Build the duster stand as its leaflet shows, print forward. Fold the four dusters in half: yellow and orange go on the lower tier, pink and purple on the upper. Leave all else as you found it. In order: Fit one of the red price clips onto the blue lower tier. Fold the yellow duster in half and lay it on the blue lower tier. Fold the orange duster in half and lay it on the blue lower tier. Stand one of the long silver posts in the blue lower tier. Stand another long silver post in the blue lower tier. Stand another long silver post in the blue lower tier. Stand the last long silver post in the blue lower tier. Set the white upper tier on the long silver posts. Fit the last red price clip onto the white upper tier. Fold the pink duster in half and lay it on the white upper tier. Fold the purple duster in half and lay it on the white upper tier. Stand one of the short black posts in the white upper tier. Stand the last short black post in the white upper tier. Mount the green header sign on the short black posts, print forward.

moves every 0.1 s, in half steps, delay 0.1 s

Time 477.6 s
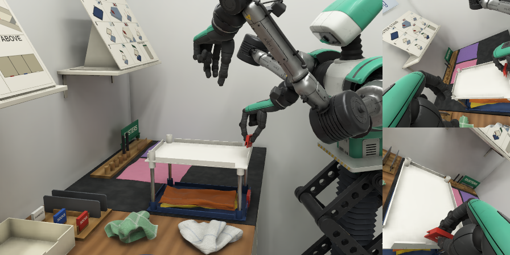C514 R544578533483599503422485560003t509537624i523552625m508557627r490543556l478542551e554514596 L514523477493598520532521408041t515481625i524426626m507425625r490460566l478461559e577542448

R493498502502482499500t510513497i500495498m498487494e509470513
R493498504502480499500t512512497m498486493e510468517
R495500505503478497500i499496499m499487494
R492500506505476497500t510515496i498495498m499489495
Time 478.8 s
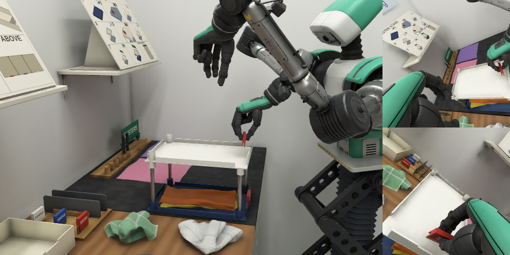C514 R540577536485599502404485521004t511536624i523553625m507555626r490543556l478542551e555508609 L514523477493598520532521408041t515481625i524426626m507425625r490460566l478461559e577542448

R498498501500494500500e505490505
Re501498502
hold
hold
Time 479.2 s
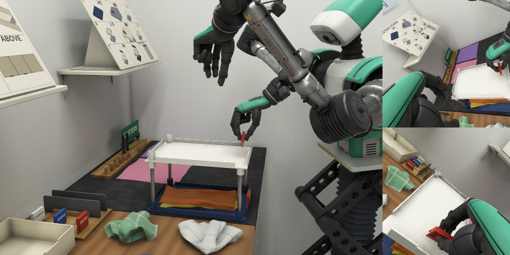C514 R539577536485599502403485517004t513535624i524554626m507554625r490543556l478542551e556507610 L514523477493598520532521408041t515481625i524426626m507425625r490460566l478461559e577542448

hold
hold
R502500501
R504500499501502498500t508517494i498490496
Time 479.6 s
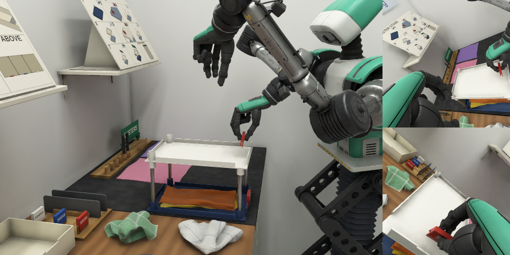C514 R539577536485599502403485517004t514535624i524554626m507554625r490543556l478542551e556507610 L514523477493598520532521408041t515481625i524426626m507425625r490460566l478461559e577542448

R504500499499502496500
R507500498498502493500
R507502498498502493500
R509502498498504493500
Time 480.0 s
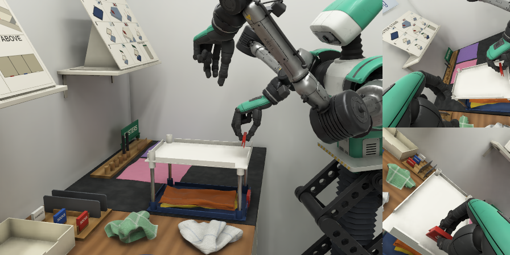C514 R541577535488599501402488518004t515535625i524554626m507554625r490543556l478542551e555508611 L514523477493598520532521408041t515481625i524426626m507425625r490460566l478461559e577542448

R509502498496504493500
R509502498496504491500
R509502498496504491500t508517494
R509502498498504491500
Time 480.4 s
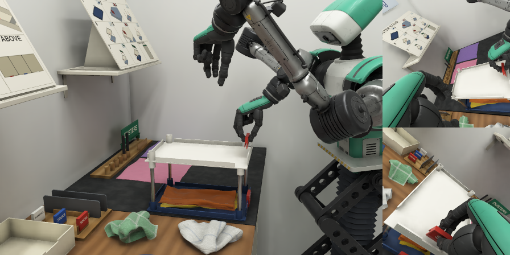C514 R542578535494600499402494521004t515535625i524554626m507554625r490543556l478542551e555509611 L514523477493598520532521408041t515481625i524426626m507425625r490460566l478461559e577542448

R509502498498502493500
R507502498497502495500
R504502499497502495500
R504500501
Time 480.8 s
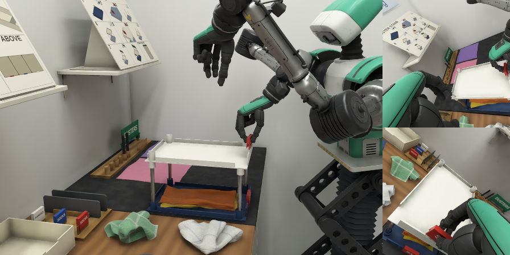C514 R544578534499600498403499523004t517535625i524554626m507553624r490543556l478542551e554510611 L514523477493598520532521408041t515481625i524426626m507425625r490460566l478461559e577542448

R502500501t505517494m499494498
hold
hold
hold
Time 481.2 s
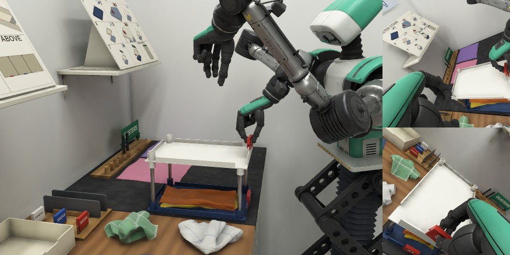C514 R544579534500600497403500524004t517535625i524554626m507553625r490543556l478542551e554511612 L514523477493598520532521408041t515481625i524426626m507425625r490460566l478461559e577542448

R502500501500498500500
R502500501502496501500
R499500502502492501500
R499500502502490501500
R499502502502490501500
